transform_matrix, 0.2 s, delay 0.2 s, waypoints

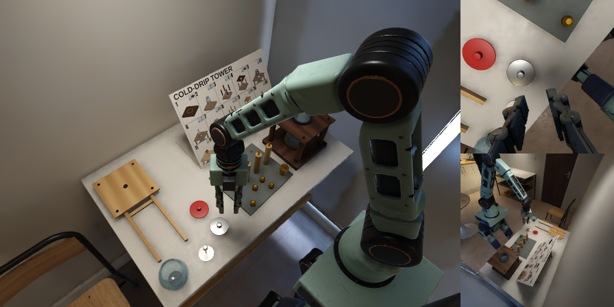R 369 139 148, -13 11 -99, -66 -75 0, 29. Base. Camera 79 401 914, 45 -41 -80, -67 -75 1
matrix: 0.742 -0.658 -0.129 0.369 -0.648 -0.753 0.112 0.139 -0.171 0.000 -0.985 0.148; gripper: 0.029
base: 0.000 0.000 0.000

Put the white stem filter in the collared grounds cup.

matrix: 0.750 -0.657 -0.071 0.350 -0.654 -0.753 0.067 0.223 -0.097 -0.004 -0.995 0.118
base: 0.000 0.000 -0.001
